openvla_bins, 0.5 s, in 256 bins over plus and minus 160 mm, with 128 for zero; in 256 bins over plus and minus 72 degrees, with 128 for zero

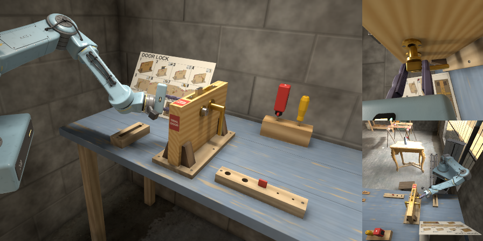R -11 -42 875, 98 16 14, -19 96 19, 29. Base. Camera 486, 5 -91 -42

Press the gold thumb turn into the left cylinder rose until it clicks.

131 128 127 128 128 128 1 128 128 128
